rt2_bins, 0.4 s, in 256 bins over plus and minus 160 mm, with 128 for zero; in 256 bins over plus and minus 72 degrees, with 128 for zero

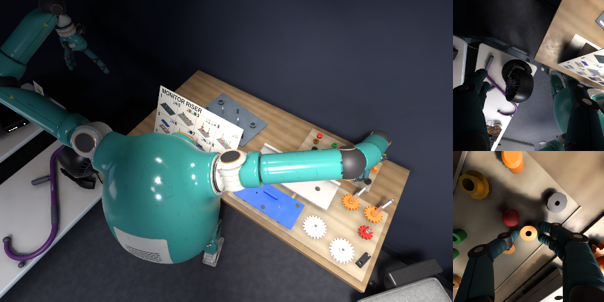R 313 -708 867, -3 -1 -100, -95 -31 3, 31, tips 0 -25 146, 12 23 147, -12 23 147. L 332 410 1216, -1 -1 -100, 0 -100 1, 126, tips 0 75 145, 12 -74 147, -12 -74 147. Base. Camera -321 -329 1876, 51 16 -84, 24 -97 -3

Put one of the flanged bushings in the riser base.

0 128 128 128 128 128 128 215 128 132 128 128 124 128 128 124 128 128 128 128 128 128 128 0 128 128 128 128 128 128 128 128 128 128 128 128
